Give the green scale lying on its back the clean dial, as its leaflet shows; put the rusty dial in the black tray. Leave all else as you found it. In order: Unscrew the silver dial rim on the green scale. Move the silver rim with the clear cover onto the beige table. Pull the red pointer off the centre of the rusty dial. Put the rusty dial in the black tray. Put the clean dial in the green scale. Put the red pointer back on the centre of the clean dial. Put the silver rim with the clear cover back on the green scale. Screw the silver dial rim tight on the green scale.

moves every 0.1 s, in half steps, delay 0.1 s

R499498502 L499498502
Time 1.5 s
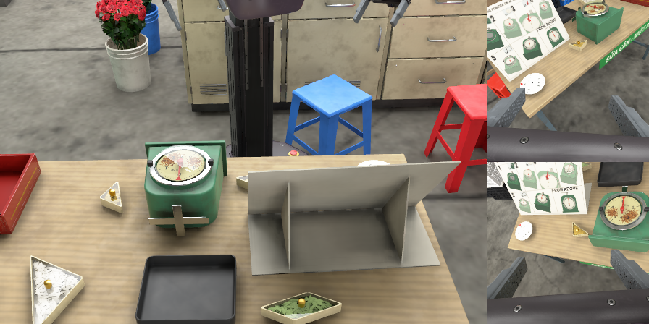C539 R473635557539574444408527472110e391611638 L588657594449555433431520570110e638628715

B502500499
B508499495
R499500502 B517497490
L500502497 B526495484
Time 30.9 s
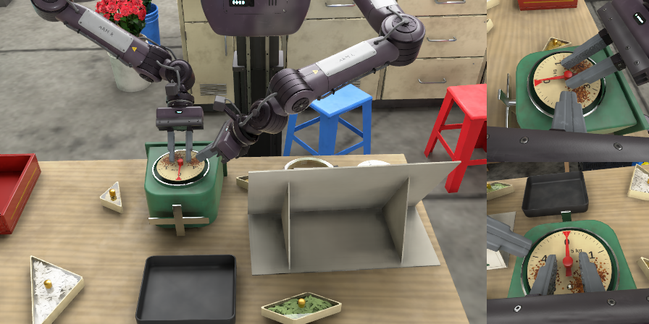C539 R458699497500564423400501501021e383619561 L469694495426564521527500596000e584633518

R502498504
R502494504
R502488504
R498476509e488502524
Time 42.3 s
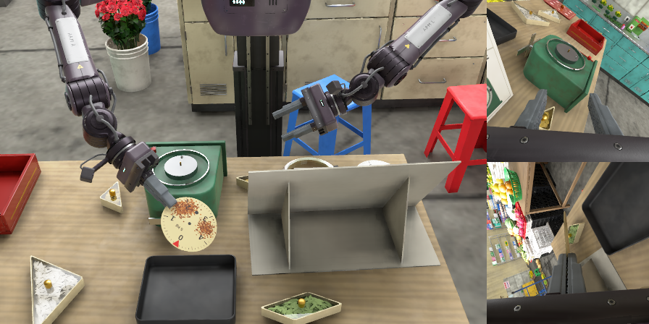C539 R461683438565554447460584536000e392615546 L518684509408537487470455584054e633626566

R526550431510514516500 L557508518518472512500
R518572456509510515500 L556508520520472514500
R508580481507506511500 L556510520520472514500
R501564496505502507500 L553510520518472512500
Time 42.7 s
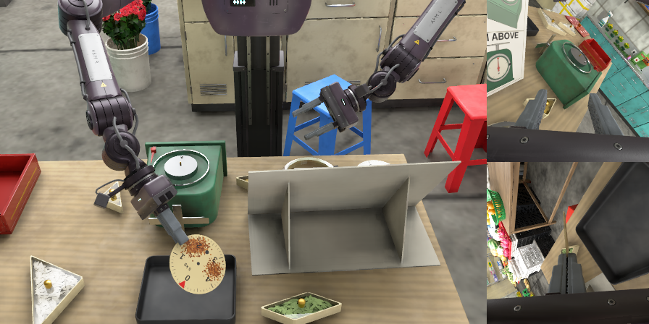C539 R467695425554564446455577546000e407618532 L531686513409531472458440568054e637618577

R499538502503500503500 L554512519518472512500
R499516504502500501500 L556512520518474512500
L557512518518474512500
L557512518518472512500
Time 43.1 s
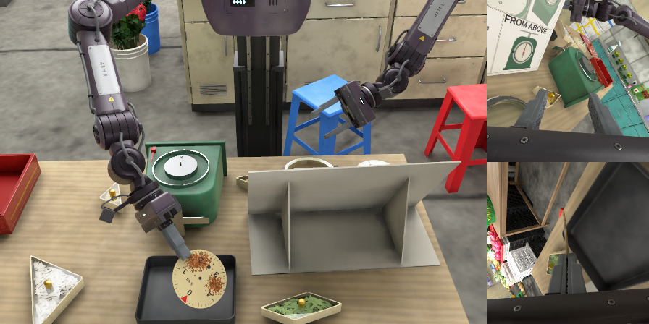C539 R467702424552567447453575548000e412622529 L544689517414528457452427549054e638610583

L557514518518472512500
L557514518518472512500
R499498502 L557514518518472512500
L556514520520472511500
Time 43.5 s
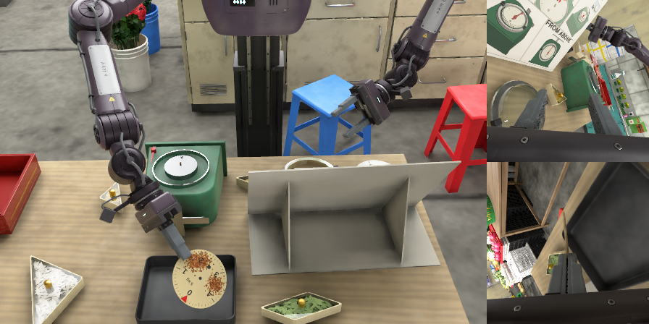C539 R467702424552567447453575548000e412622529 L558692521422528443451417526054e638605586

L556514520520472511500
L559514520518472512500
L559514520518472512500
L559514520518472512500e500494510
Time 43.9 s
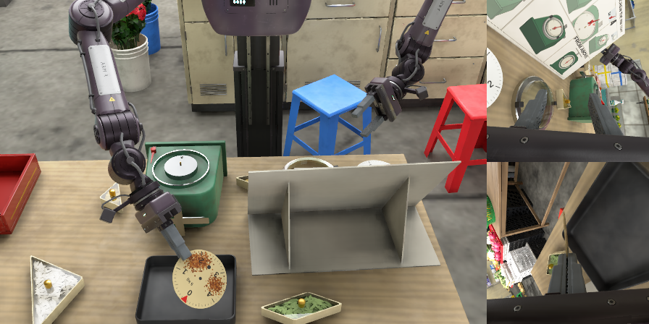C539 R467702424552567447453575548000e413622529 L571695525433530432456410503054e638602587

L558516521518472512500
L556514520518472512500
L558516521518472512500
L560516521520472511500
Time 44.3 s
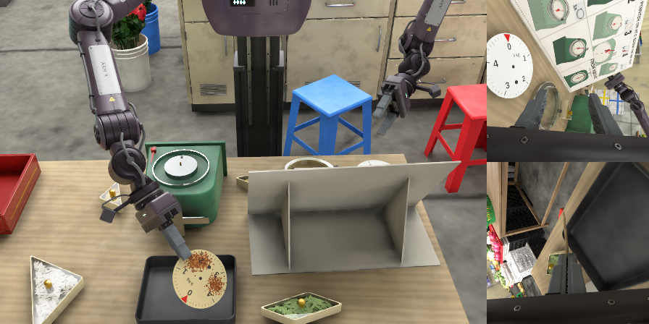C539 R467702424552567447453575548000e412622529 L584699529445535424467408481054e637601588

L556514520518474510500
L547512518514478509500
L533508514509484508500
L516504508505492504500
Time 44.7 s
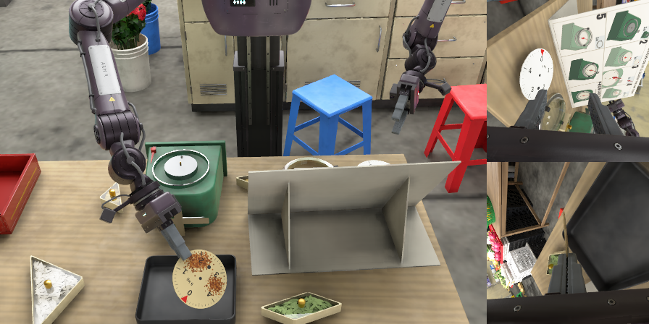C539 R467702424552567447453575548000e413623529 L597702533457541420480409464054e637599589

hold
hold
hold
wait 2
R496498502 L493498502
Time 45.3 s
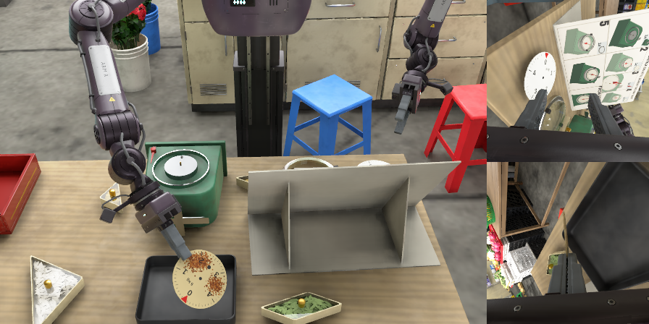C539 R467702424552567447453574548000e413623529 L598703533458542419481409463054e637599589

R493498502
hold
R497498503
hold
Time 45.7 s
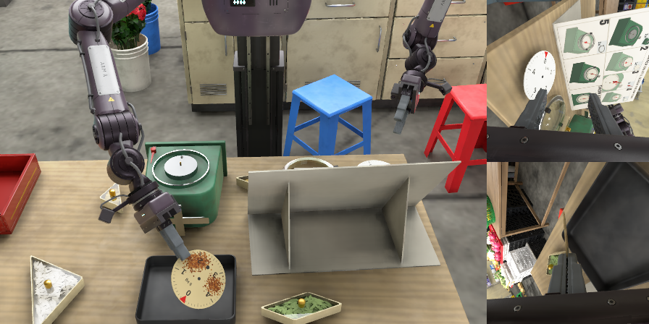C539 R466702424552567447453575548000e412623529 L597703533458542419481409463054e637600589

hold
R499508502 L496508502499498502500
R497520503 L492520501496498502500
R499534504 L486540499489500504500
R500544503 L481562498482500509500
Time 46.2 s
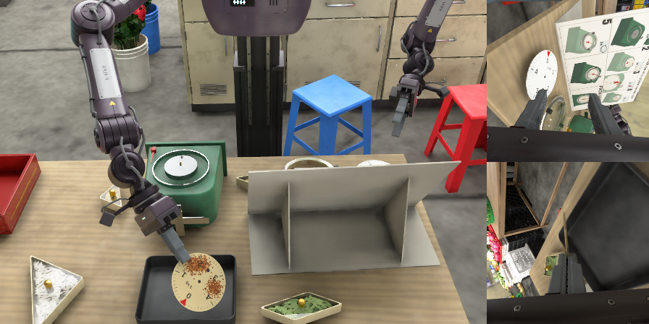C539 R466706424552567447453575548000e413624529 L596706533458539418482408465054e638603588

R500540503 L477568497482498509500
R499524502 L477560497486498507500
R497508503 L484544497491498505500e482572493
R496502505 L491528498e489540504
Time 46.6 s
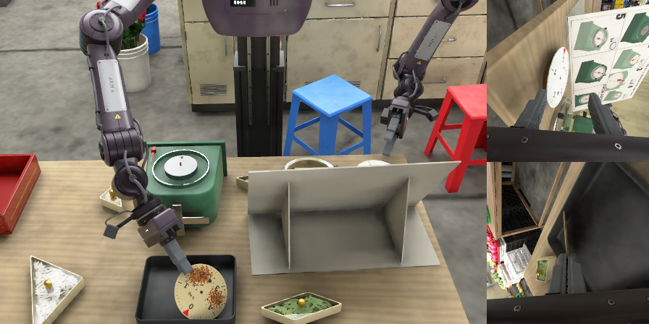C539 R466713424552567447453574548000e417629528 L592720532456527414489404476054e636628581

R497498503 L497516500e495516503
L498504499
hold
hold
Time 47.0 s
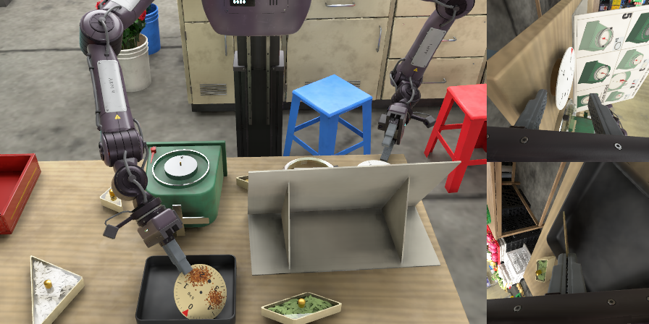C539 R466714424552567447453575548000e417630528 L591723531456526414489403477054e634634581

hold
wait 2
L500498503
hold
hold
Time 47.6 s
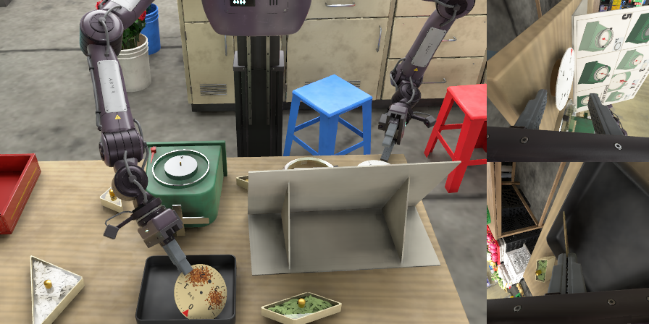C539 R466714424552567447453574548000e417630528 L591723531457526414489403477054e634634581

R497498503500500500520
hold
hold
hold
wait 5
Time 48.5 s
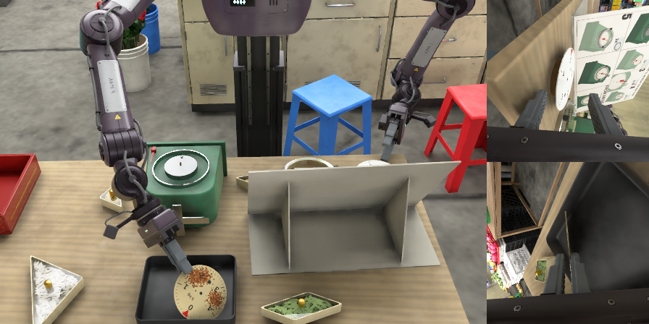C539 R466714424552567447453574548014e417629528 L591723531457526414489403477054e634634581

hold
hold
R497506503 L495500496
R495518506 L493498489
R492530509 L491498485
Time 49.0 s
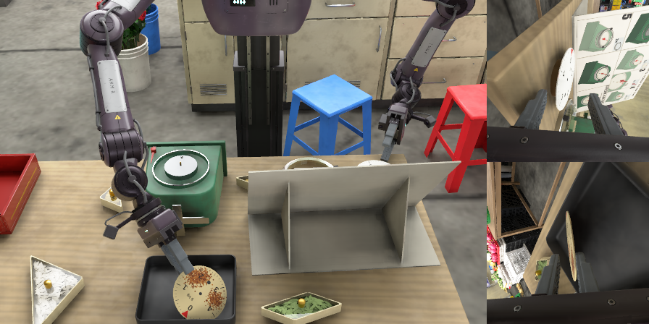C539 R466714424552567447453574548020e417630528 L591723531457526414489403477054e634634581

R490538512 L490498484500502497500e502496504
R489542514 L488498483
R486540514 L490498487
R485528516 L492498491
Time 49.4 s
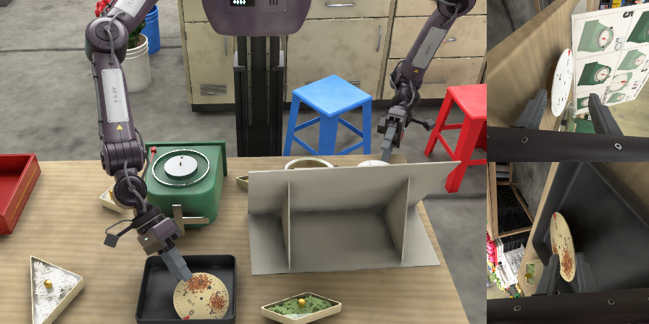C539 R464723426552567447453574548020e419635529 L589723527456526414488404477054e634633581

R485514519
R482498519
R482484519e475480505
R486460514
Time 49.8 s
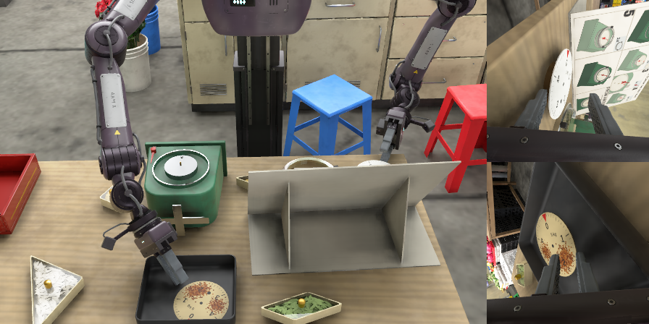C539 R461727429552567447453574548020e417637531 L589723525456526414488404477054e634633581

R492434509
R495420506
R496418507
R498432506
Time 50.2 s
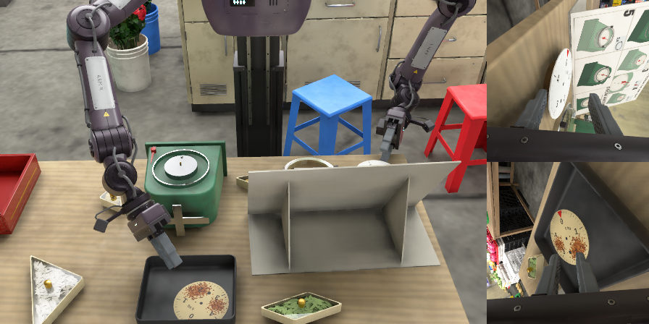C539 R459714431552567447453575548020e408627533 L588723525456526414488403477054e634633581

R497454503
R497478503
R497492503
hold
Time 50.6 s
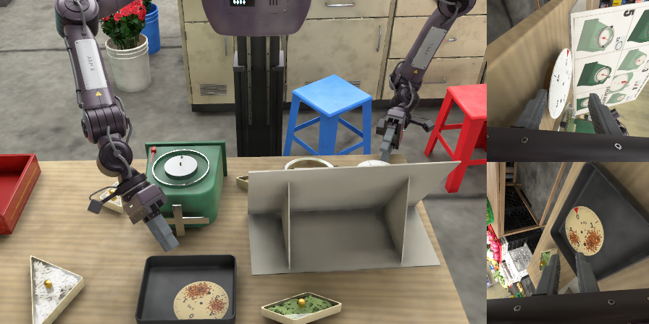C539 R459704432552567447453574548020e404621535 L588723525456526414488403477054e634633581

hold
R495486506495496506508 L499498502500500500460
R487472513490490512500 L499498502500500500460
R482458519486484517500 L499498502500500500460
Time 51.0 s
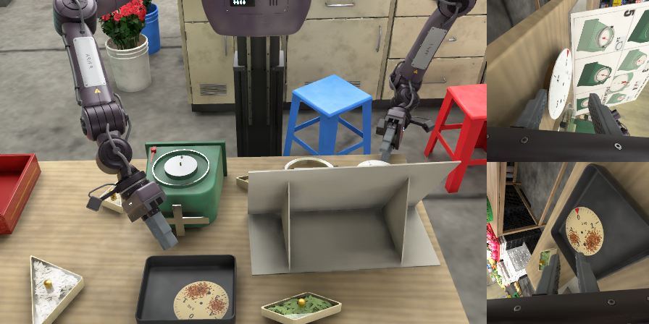C539 R458701432551567446450574545020e403620535 L588723525456526414488404477054e634633581

R477452525482480522500
R476452529481478523500e474454523
R476456535481480523500 L499498502500500500460
R479462545481480523500
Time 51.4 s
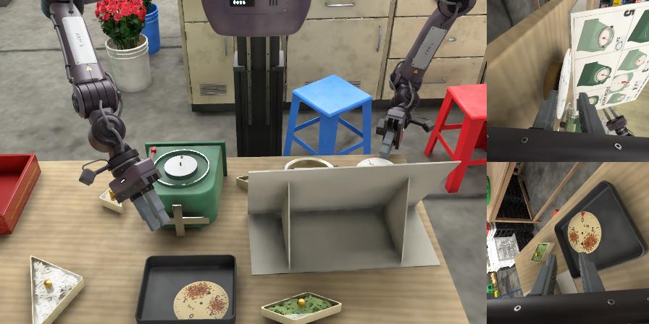C539 R453691438548568445432569526028e397611540 L588723525456526414488404477019e634633581

R479470558483478524500
R480480572483478524500
R480490582482480522500e456502567
R481494590482480522500e454512579
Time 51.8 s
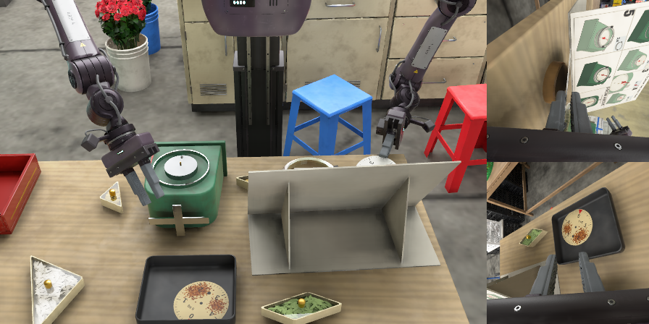C539 R448686454544569442417555502028e385605555 L588723525456526414488404477001e634633581

R482496594481478523500e460518581 L500498503
R482496594481478523500e465518590 L500490503
R481498593481480523500 L500478503
R484496593481480523500 L501462506
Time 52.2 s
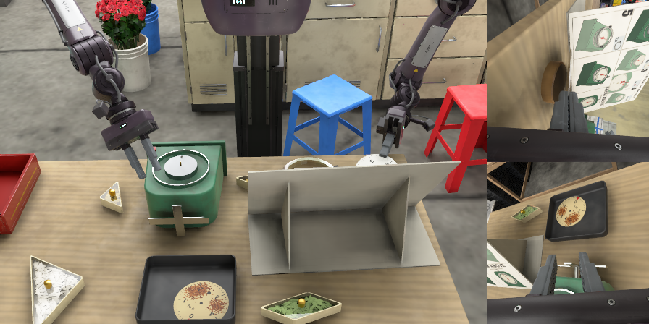C539 R445685472541568439410540484028e379608570 L588722525456526414488404476000e634632581

R484496593483478524500 L502452507
R482496594483478524500 L502458507
R482498594482478522500 L502470504
R484498593482480522500e513508617 L500484503
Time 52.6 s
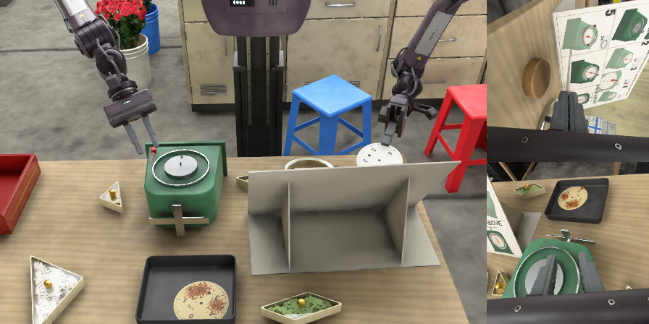C539 R441684493539566436408519465028e375613594 L589713527456527414488404476000e637623582

R484496585482480522500e524500610 L499496502497500500500
R488498565486484517500e525498583
R494498542491490511500e519498552
R498500519e509500523
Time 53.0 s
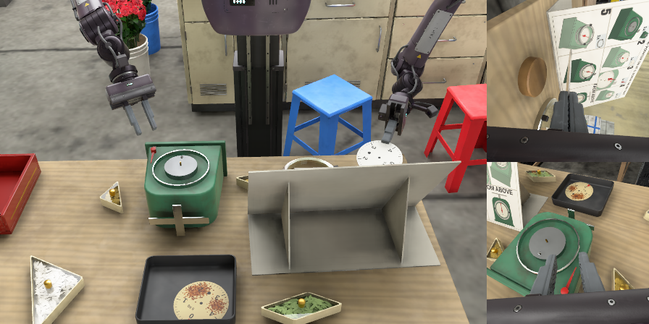C539 R438684510537564433413500451028e381614621 L589712527456526414488403477000e637622583

hold
R499500502
hold
L499496502
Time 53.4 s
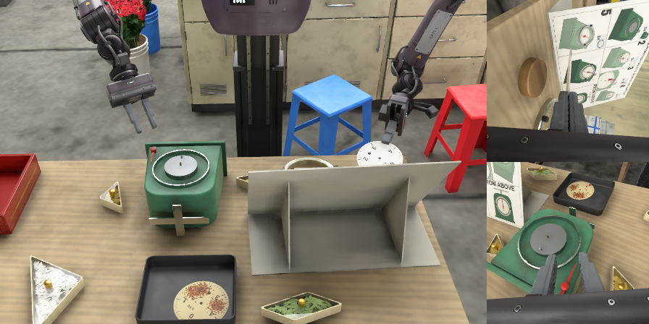C539 R438684510538564433413500451028e381614622 L589712526456526414488403477000e637623582

L490488500500502500500
L475478495499508502500
L451462491499514502500
L430448487496518502500
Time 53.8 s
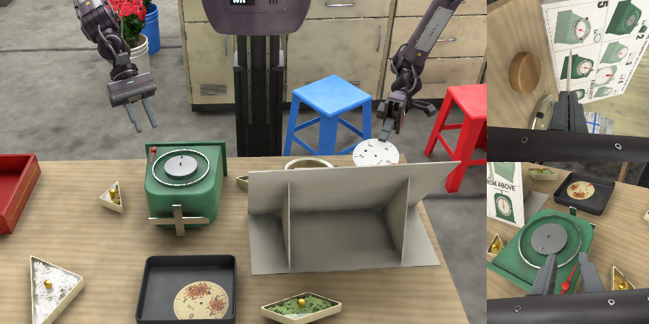C539 R438684511538564433413500451028e381614622 L585709525452525416488403478000e637620583

L417440484496522502500
L411438482497524503500
L407444481497526503500
L404454481497526503500
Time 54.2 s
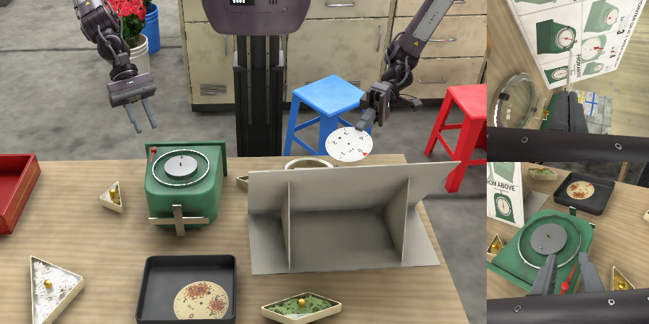C539 R438684511538564433413500451028e381614622 L566696521439523424486403482000e638612583

L401464479496524505500
L398472479496524505500
L397482478497526503500
L395492476497524503500
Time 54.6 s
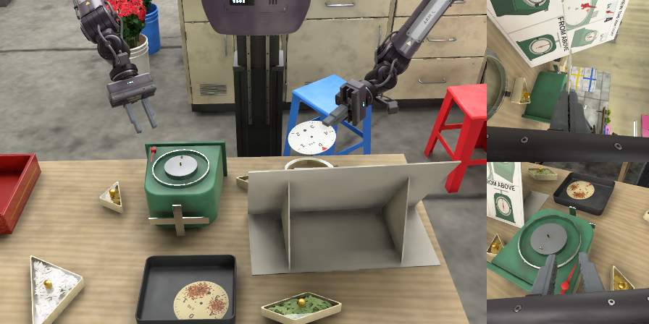C539 R438684511538564433413500451028e381614622 L544688516425519437486402488000e638614582

L397498478497522503500
L397500478497524503500
L397502478499524504500e472572446
L397502478499522504500e463570438
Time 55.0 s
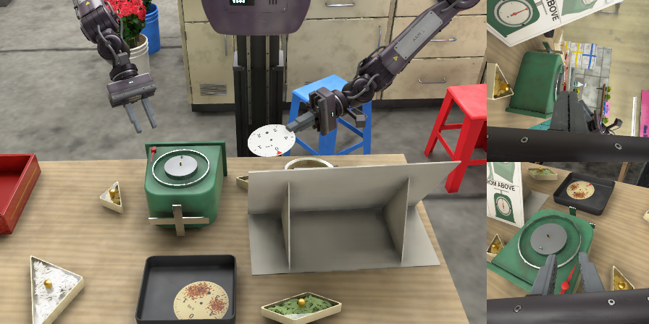C539 R438684511538564433413500451028e381614622 L520688511414516451486401492000e634629574

L397502478497522503500e457566436
L397502478497522503500e448560434
L398502479497522503500
L401502479499522504500
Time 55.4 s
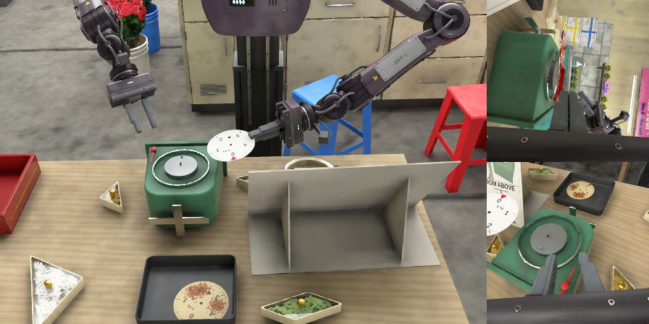C539 R438684511538564433413500451028e382615622 L497689505407512467488401496000e625644560

L406508482499516504500
L412512485497510503500
L424518489499504502500
L439520492500500503500
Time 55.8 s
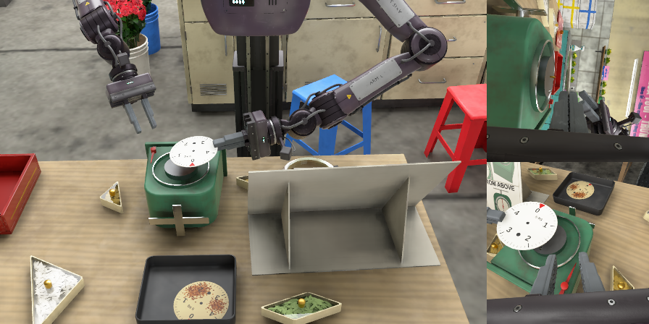C539 R438684511538564433413500451028e382614622 L476691501403509477491400498000e610654548

L466524498
L492522501
L503512503
hold
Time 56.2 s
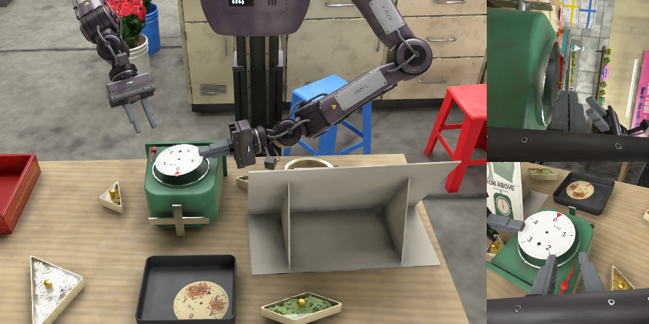C539 R438684511538564433413500451028e382614622 L469696500403509477492400498000e601660545

R502498501
hold
hold
hold
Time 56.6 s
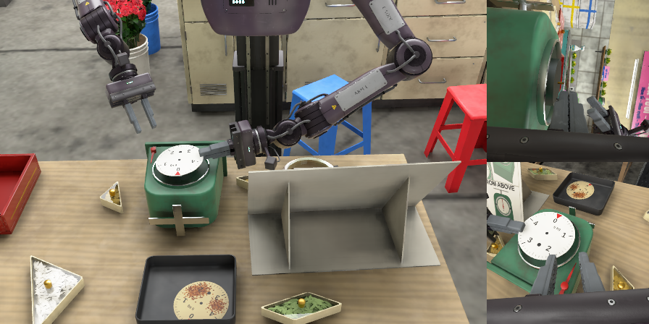C539 R438684511538564433413500451028e382614622 L469696500403509477492400498000e601660545

L504498501
hold
L504498501499500502500
hold
hold
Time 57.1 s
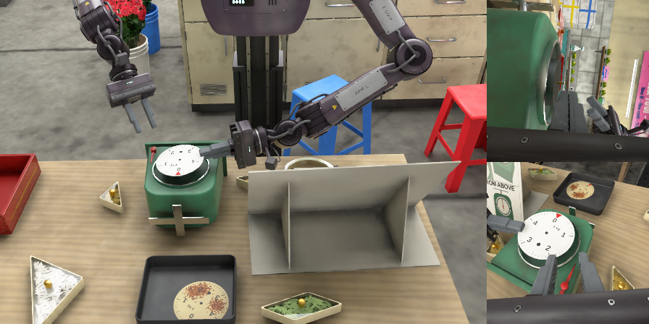C539 R438684511538564433413500451028e382614622 L469696500403508477492400498000e601660545

hold
L502502501
L502506501
L503510503
L503512503
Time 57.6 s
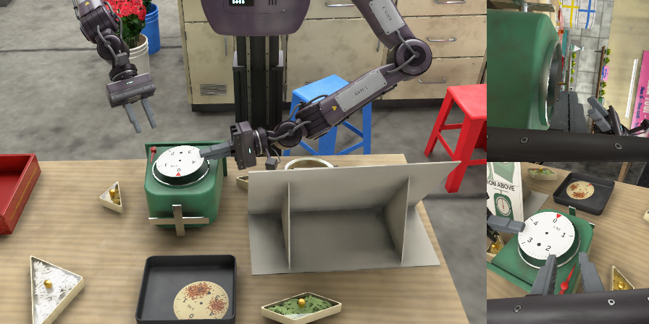C539 R438684511538564433413500451028e382614622 L469697500403508477492400498000e601660546

L502510501
L502506501
hold
L503500503
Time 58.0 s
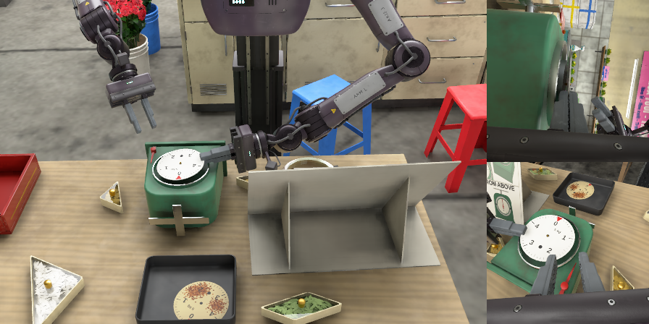C539 R438684511538564433413500451028e382614622 L469700500403508477492400498000e600661546

hold
hold
L502500501500502500514
L502500501500502500507
hold
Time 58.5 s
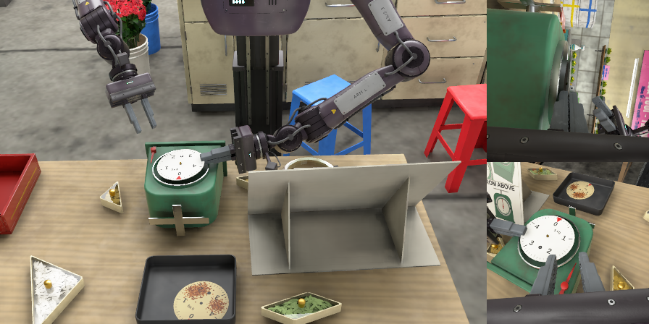C539 R438684511538564433413500451028e382614622 L470700500403508478492400498000e600661546

hold
hold
hold
R500504503500504500500 L504498501
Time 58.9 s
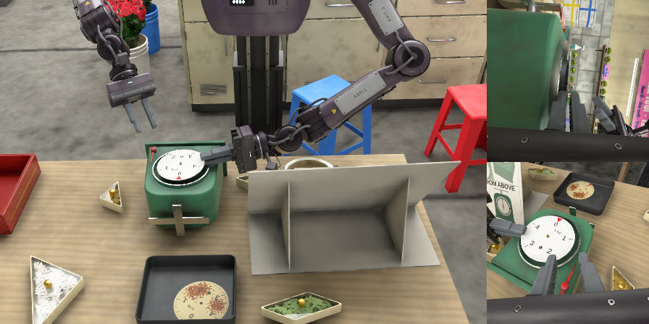C539 R438684511538564433413500451028e382614622 L470700500403508478492400498005e600661546

R502510507500512500500 L512496505
R505520509499522502500 L522496508
R505526509499530502500e489488476 L529494508
R504530511500534500500e483482455 L536484509
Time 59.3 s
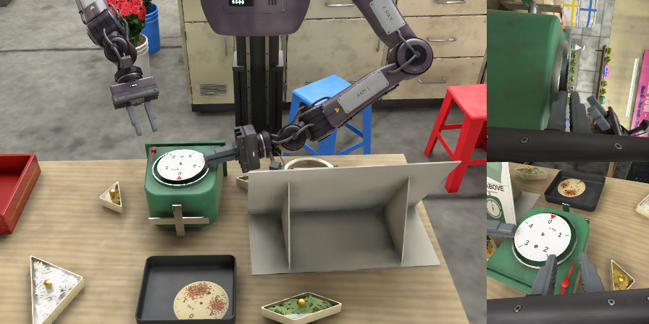C539 R438688512529564429407500462028e381614622 L473700501403508478492400498005e602660547

R503532513500534500500e480488439 L547470512
R503532513500534500500e478500423 L551456513
R501532514499534502500e479512400 L545442511
R500530513499532502500 L534444509
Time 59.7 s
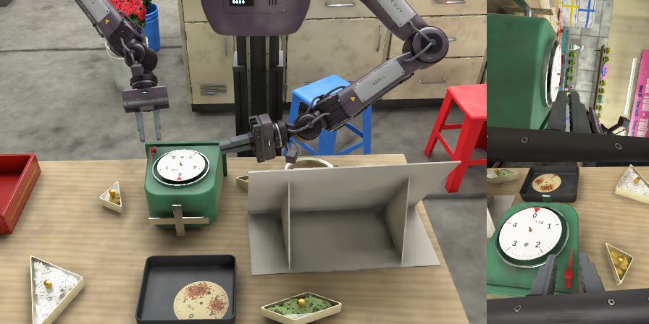C539 R438695514510564424401500487028e377612610 L483692503403508478492400498005e611654550

R501530511500524500500 L522460508
R501526506500514500500 L512478505
R500522503e505520460
R500514503e504518483
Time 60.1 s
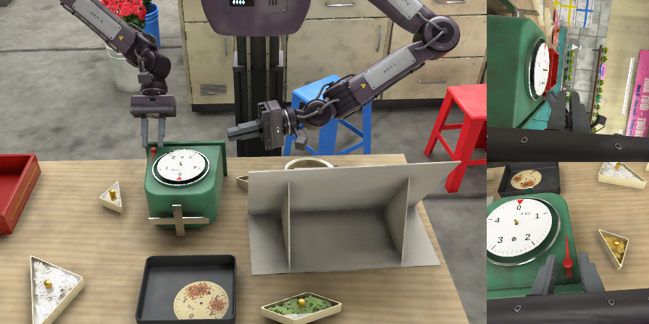C539 R438702515498565424400500502028e376616589 L487685504403508478492400498005e617649552

hold
R503498503
hold
hold
hold
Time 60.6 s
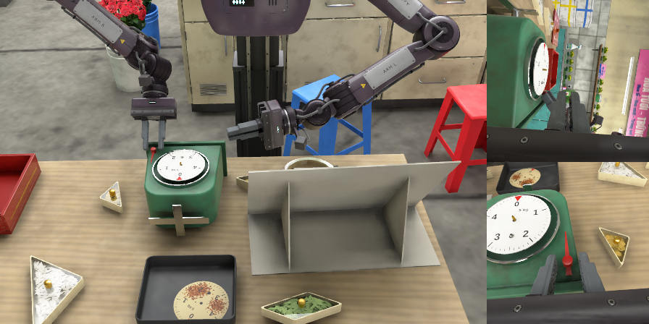C539 R438703516498564424400500503028e376618587 L487685504403508478492400498005e617649552

hold
R504500501
hold
R502498501500502500500
R500498503
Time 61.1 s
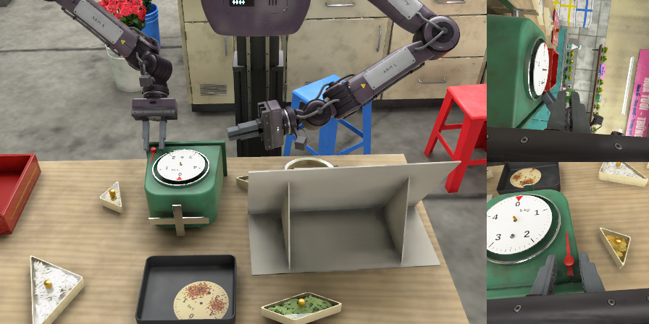C539 R438703515498564424400500503028e376619587 L487685504403508478492400498005e617649552

hold
R503500503500500500472
hold
R502498501
hold
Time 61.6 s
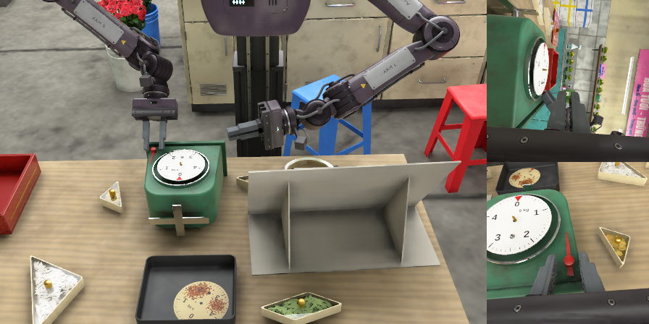C539 R439703516498565424400500503028e376619586 L487685504403508478492400498005e617649552

hold
hold
R500496503 L505498504
R500488500 L516498505497502497500
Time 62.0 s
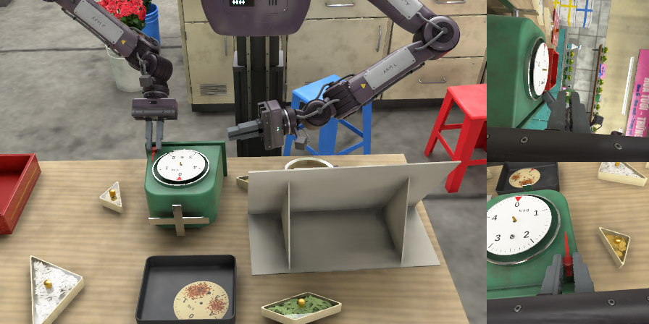C539 R439703515498565424400500503012e376619586 L487685504403508478492400498005e617649552

R503476497 L534498509492506494500
R509456489 L561498517486514489500e537450512
R519446477 L586498524481518485500e548434524
R540460460499498502500 L599498524478520482500e547432534
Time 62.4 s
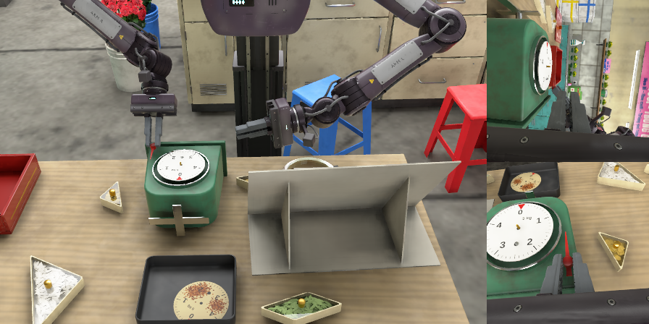C539 R439696513497564424400500503012e375615591 L497684507402513484486401507005e625639556

R562480450e509530430 L603500525477522481500e541430536
R570494443500498500500e516536415 L603500525477524481500e535432539
R565502449e521530414 L602498524477524481500
R548504464 L599498527477522481500
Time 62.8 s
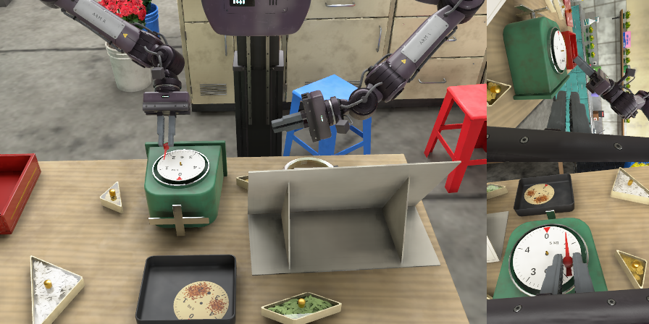C539 R451693503498564424400500502012e377621579 L517685511403524495476406525005e632627563

R530510483500498500500 L592498526478520482500
R514516496 L570498521485516487500
R502516501 L544498513491512492500
R496510502 L519500505495506496500
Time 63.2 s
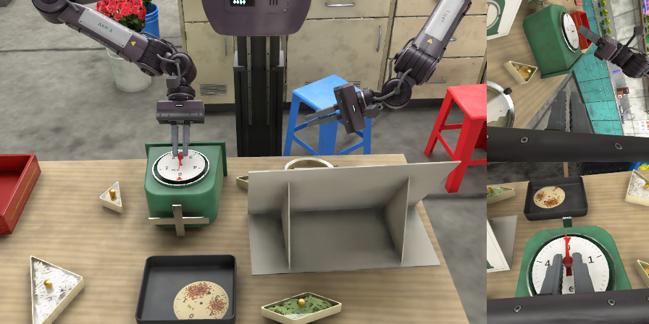C539 R458694497499564423400500501012e381625568 L536684516407536504469415542005e636617572

R499504502
hold
L500500503
hold
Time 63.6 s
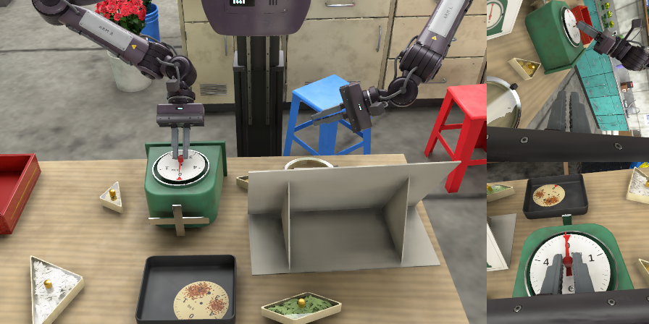C539 R458696497499564424400500501012e381625567 L539684516407537505469416545005e636617573

hold
R499500504 L497500503
R498500506
hold
